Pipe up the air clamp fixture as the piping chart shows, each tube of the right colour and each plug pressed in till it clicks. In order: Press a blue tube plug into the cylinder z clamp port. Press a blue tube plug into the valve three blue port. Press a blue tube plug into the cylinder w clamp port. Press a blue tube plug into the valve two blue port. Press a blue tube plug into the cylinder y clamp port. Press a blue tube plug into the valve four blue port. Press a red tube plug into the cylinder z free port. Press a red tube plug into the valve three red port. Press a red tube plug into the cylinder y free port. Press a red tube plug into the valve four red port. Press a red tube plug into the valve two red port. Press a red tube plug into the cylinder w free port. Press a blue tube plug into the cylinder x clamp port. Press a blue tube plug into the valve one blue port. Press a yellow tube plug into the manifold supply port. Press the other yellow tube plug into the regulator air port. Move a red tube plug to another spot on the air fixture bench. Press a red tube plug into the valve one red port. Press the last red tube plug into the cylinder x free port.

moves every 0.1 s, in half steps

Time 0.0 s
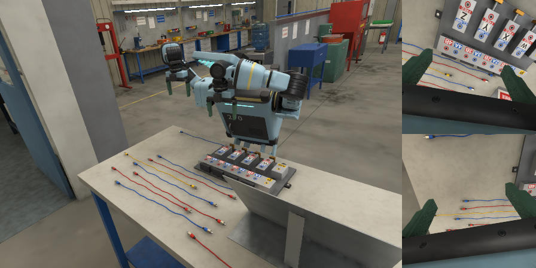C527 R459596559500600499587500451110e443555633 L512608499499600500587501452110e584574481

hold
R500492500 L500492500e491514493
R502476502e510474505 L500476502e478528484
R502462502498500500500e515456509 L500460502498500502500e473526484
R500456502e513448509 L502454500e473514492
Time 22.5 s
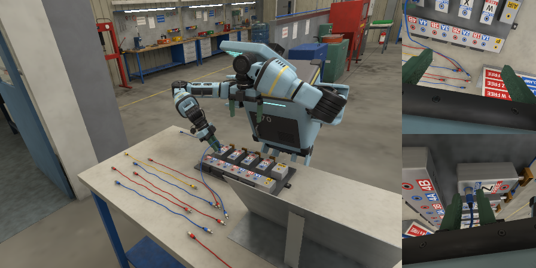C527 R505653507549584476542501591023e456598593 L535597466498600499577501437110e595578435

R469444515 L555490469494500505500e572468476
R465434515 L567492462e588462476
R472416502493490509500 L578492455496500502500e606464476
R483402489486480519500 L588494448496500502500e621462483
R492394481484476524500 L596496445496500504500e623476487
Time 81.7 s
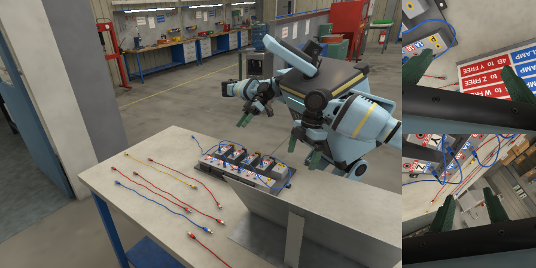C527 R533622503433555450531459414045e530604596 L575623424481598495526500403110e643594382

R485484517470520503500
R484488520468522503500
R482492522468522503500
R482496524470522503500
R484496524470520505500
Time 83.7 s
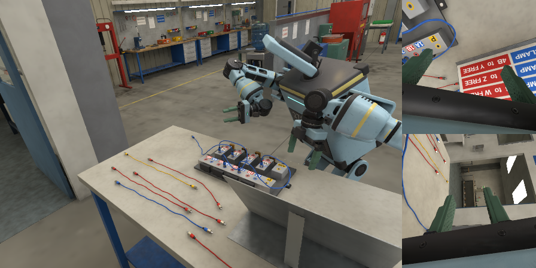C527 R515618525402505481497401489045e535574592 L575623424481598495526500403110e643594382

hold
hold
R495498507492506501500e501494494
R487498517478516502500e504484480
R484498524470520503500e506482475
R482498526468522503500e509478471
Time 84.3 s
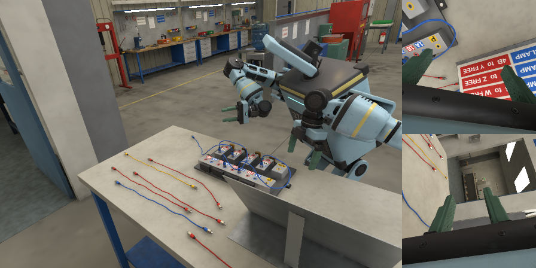C527 R513617528401502489498400503045e536572588 L575623424481598495526500403110e643594382

R482498526470522503500e517462464
R482498526470522503500e521458462
R484498525468522503500e517468468
R482500528468522503500e512478479
R482502528468520503500e509486485
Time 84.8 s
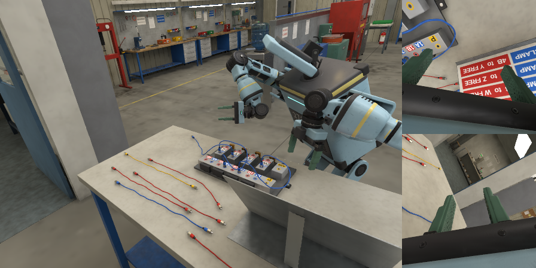C527 R508617535400499509504405532045e540563580 L575623424481598495526500403110e643594382

R482504526468520501500e505492493
R484504525468522501500e504494496
R484504525470522503500e500500500
R484504525470522503500e497504506
R482510528468522503500e495508508
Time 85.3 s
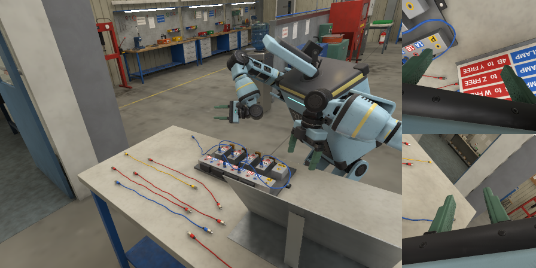C527 R504618542404503528514419556045e541563580 L575623424481598495526500403110e643594382

R482510528468522503500e495508510
R486512525470520503500e493512513
R486512523470520503500e491514515
R486516521468522503500e489516515
R488518521468522503500e491516513
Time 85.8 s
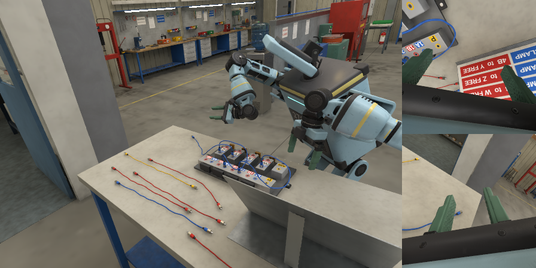C527 R499621549411512545529439574045e539566583 L575623424480598495526500403110e643594382

R490522519470520503500e498504502
R491524517470520503500e498504502
R493524515468520503500e493514511
R493528513468520503500e493514509
R493528511468522503500e498504500
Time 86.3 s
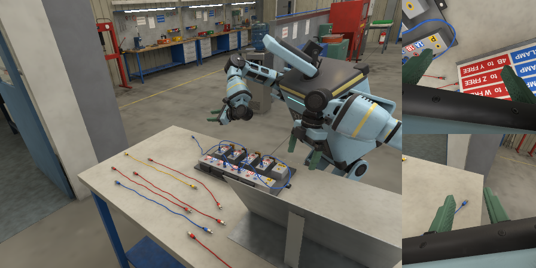C527 R497628553421525556545463581045e537569585 L575623424480598495526500403110e643594382

R495528508470522501500e496508504
R497528508470520501500
R499530508470520503500
R499528508468522503500
R499526508468522503500
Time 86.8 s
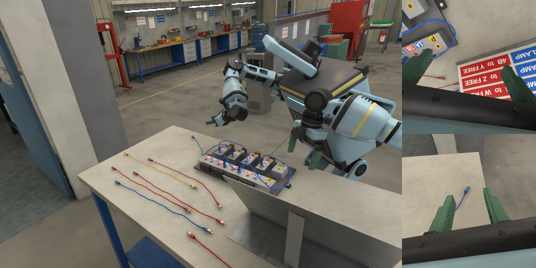C527 R496636556432541561562487577045e535574588 L575623424481598495526500403110e643594382

R497522506470520503500
R499528506478514502500
R497532506
R496526504
hold
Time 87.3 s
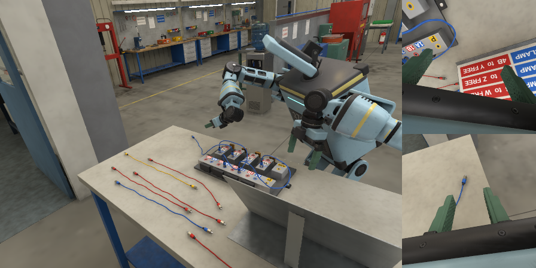C527 R495643557438550561570500571045e534579592 L575623424481598495526500403110e643594382

hold
R487510509500508500500
R472520521500518500500
R456532530500522500500
R447536535500522500500
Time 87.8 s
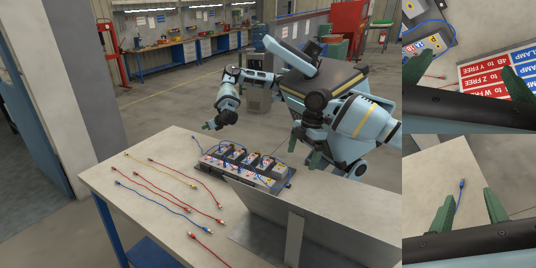C527 R489647561445550567577500564045e532583591 L575623424481598495526500403110e643594382

R437542542500522500500
R434544544500522500500e491540487
R439542542500520500500e492536481
R449534535500518500500e494534482
R458526528500512502500
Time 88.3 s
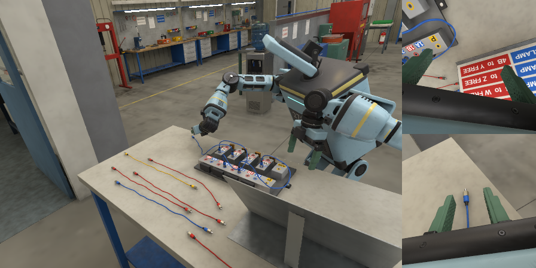C527 R473658572460550577589500546045e530593587 L575623424481598495526500403110e643594382

R470520519
R483508510
hold
R500500500
hold
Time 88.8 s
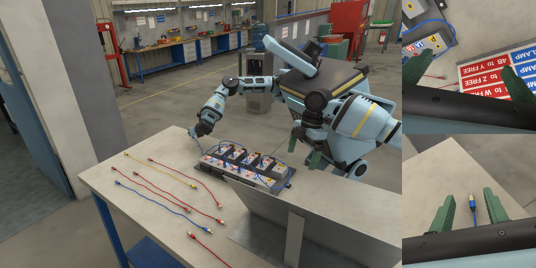C527 R469661574461550577589500545045e530596586 L575623424481598495526500403110e643594382

R500504502500500500480
R495524510500500498500
R491544517
R493542513
R496528504
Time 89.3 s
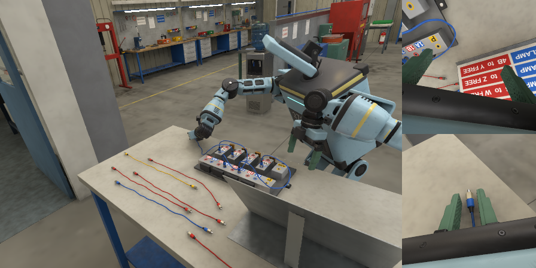C527 R467668577462550577589500545025e529601586 L575623424481598495526500403110e643594382

R500516500
R502510500
R500506500
hold
hold
R500504500498500498474
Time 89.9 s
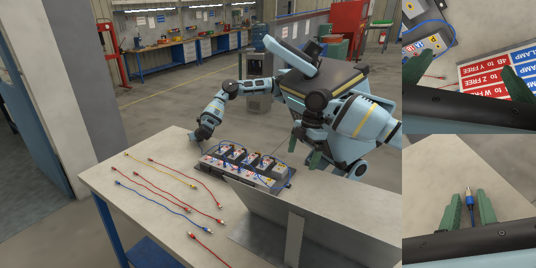C527 R467670576461550577589500545025e529603586 L575623424480598495526500403110e643594382

hold
R502504502500500498500
hold
hold
hold
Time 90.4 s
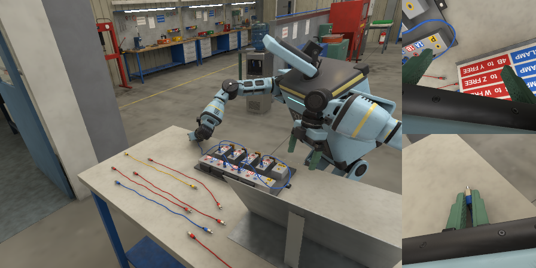C527 R467670576461550577589500545010e529602586 L575623424481598495526500403110e643594382

R504484496
R505462492498500498500
R503438486486502495500
R504428482475504488500
R506416477469502487500
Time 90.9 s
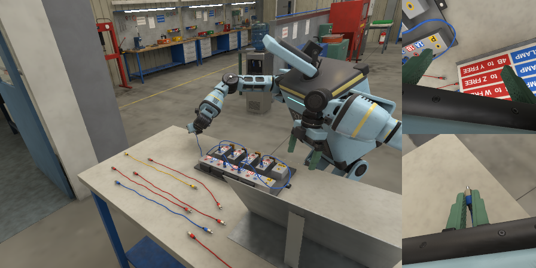C527 R469656573465562570590500544010e530594590 L575623424481598495526500403110e642594382

R506408475469502487500
R507404469469504487500
R509406463467504487500e513450511
R512414453467502487500
R517420442469502487500
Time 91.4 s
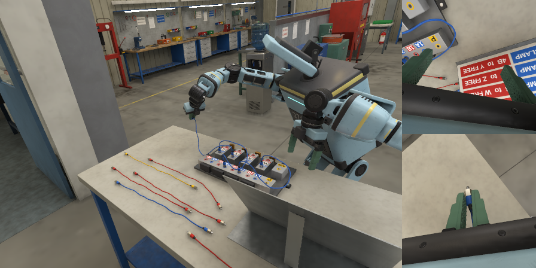C527 R472631562476584548591502542010e533580596 L575623424481598495526500403110e643594382

R520434430469502487500
R523444418469502487500
R526460409469502487500
R528472403469502487500
R528484403469504487500
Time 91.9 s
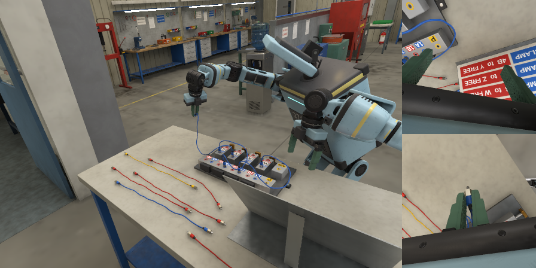C527 R479619539488597522592502539010e534577587 L575623424481598495526500403110e643594382

R529490401467504487500
R529496399467502487500
R529500399467502487500
R529506399467502489500
R529506399467502489500
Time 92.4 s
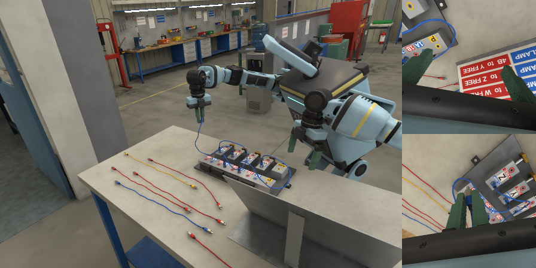C527 R487619512501600492593502537010e534580576 L575623424481598495526500403110e643594382

R531510399469502487500
R531514399469502487500
R530528405467502487500
R525542415467502487500
R515570448467502487500
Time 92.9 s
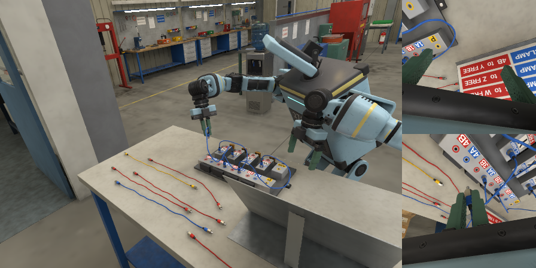C527 R495626487513592464594500535010e533589568 L575623424481598495526500403110e643594382

R506592479469502489500
R500584500479502492500e488556543
R500564504e494534519
R502546502
R502542500
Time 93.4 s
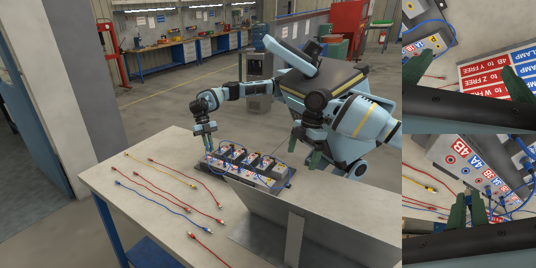C527 R496644486517586453594500534010e530602576 L575623424481598495526500403110e643594382

R500532500
R500522502
R500512500
R500504500
hold
hold
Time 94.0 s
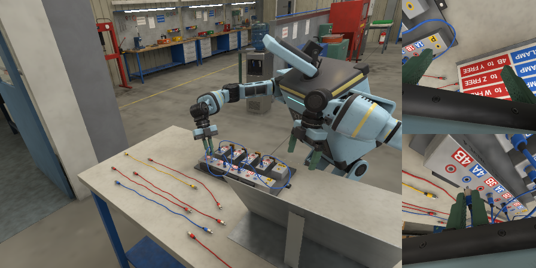C527 R496649486517586453594500534010e530605576 L575623424481598495526500403110e643594382

R500508500498500498500
R500518498495500494500
R500520498495500494500
R500516500
R500516500
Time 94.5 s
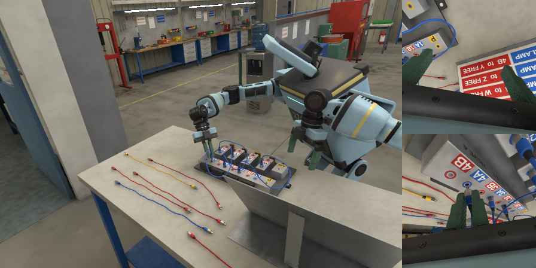C527 R496652486520585451594498534010e530608576 L575623424481598495526500403110e643594382

R500518500
R500520500
R500524500
R500528500
R500532500
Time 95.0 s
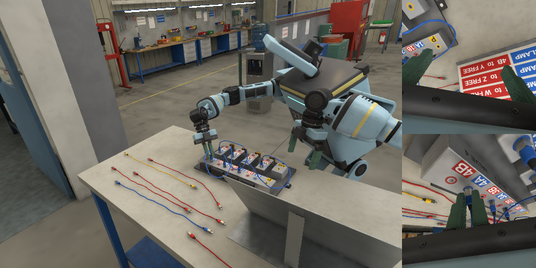C527 R496655486520584449594498534010e530609576 L575623425480598495526500403110e643594382

hold
hold
hold
R500510500502500500500
R498498500500500500500
R498496500
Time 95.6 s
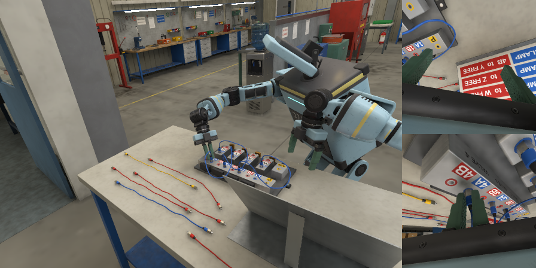C527 R496655486520584449594498534010e530610576 L575623424481598495526500403110e643594382

hold
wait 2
R498498500500500502512
R498500500
hold
hold
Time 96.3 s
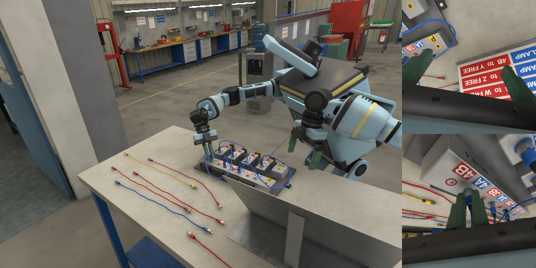C527 R496655486520584450594499534010e530609576 L575623424480598495526500403110e643594382

hold
hold
hold
hold
R497482510
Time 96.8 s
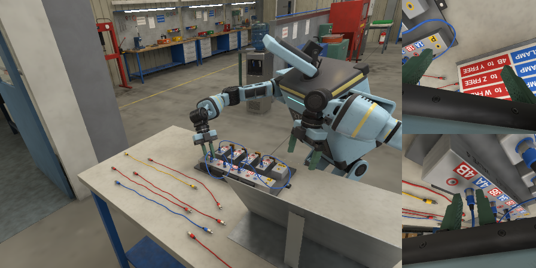C527 R496655486519584450594499534022e530609576 L575623424481598495526500403110e643594382

R492460523
R487440535
R484430544
R480418550
R481410552
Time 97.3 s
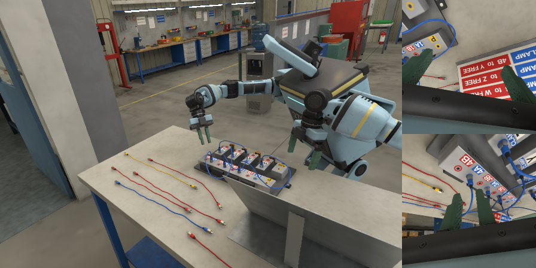C527 R491636497519584449594499534022e530601583 L575623424481598495526500403110e643594382

R482418550
R485432539
R489448529
R493460517
R497478508
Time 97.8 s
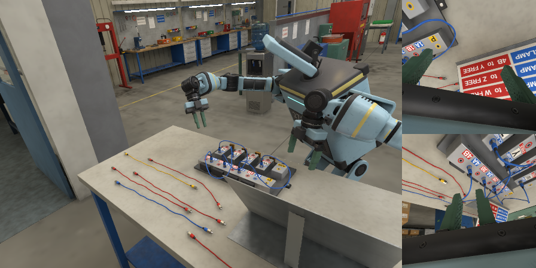C527 R488621505519584449594499534022e530593587 L575623424481598495526500403110e643594382

hold
hold
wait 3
B501498503
B501495507
R500500502 B501492512
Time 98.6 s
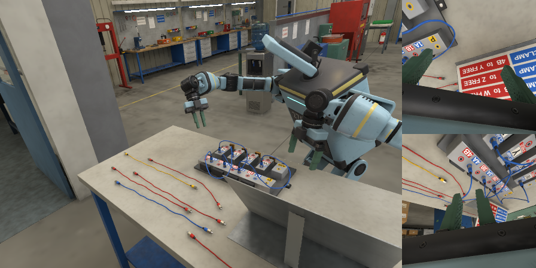C527 R488621504520584450593499535022e529592586 L576623424481598495527500404110e643594383

B502489517
B503486522
B504483527
B505481531
B505478535
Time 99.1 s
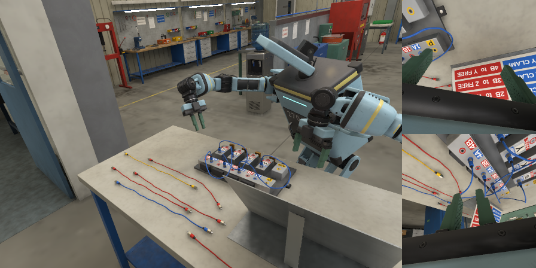C527 R487620497525584452590499544022e521592583 L582623426481598493536500407110e653594390

B505475539
B506473544
B507471547
B508469549
B508467552
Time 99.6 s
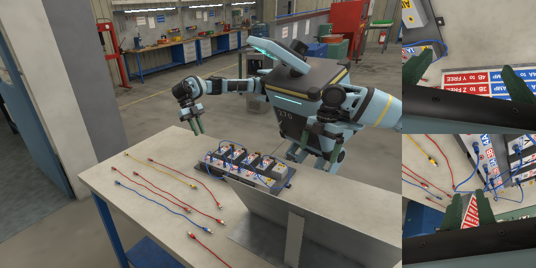C527 R486620485533584457580499559022e506592575 L593623431483598490552500415110e668594407

B508466555
B509464558
B510463559
B510462560
B510462562
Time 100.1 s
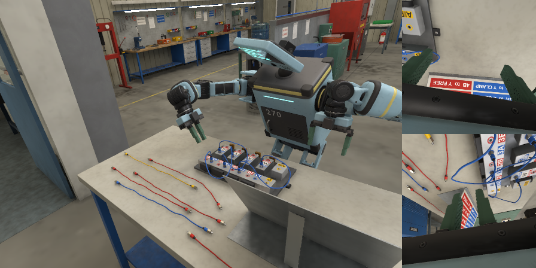C527 R489620468541584465565499576022e488592561 L605623440485598486570500428110e683594432

B510461563
B509461562
B509461562
B510461562
B510462561
